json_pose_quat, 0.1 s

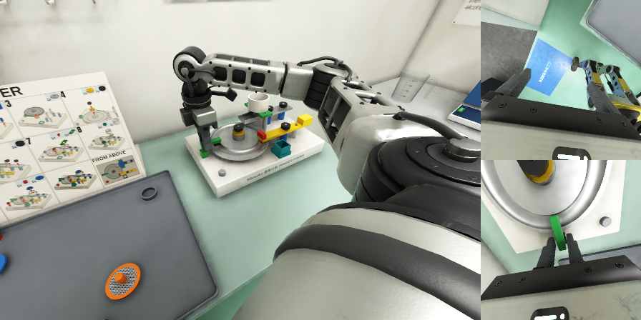R 466 -312 95, -1 -2 -100, -95 31 0, 23. L 215 440 197, 0 0 -100, 0 -100 0, 110. Base. Head -47 42. Camera 97 -61 421, 51 -55 -67, -73 -68 0
{"right": {"position": [0.466, -0.312, 0.095], "rotation": [0.009, 0.588, -0.809, 0.005], "gripper": 0.023}, "left": {"position": [0.215, 0.440, 0.197], "rotation": [0.001, -1.000, 0.000, 0.000], "gripper": 0.110}, "base": [0.000, 0.000, 0.000], "head": [-0.823, 0.732]}

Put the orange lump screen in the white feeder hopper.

{"right": {"position": [0.466, -0.312, 0.101]}}
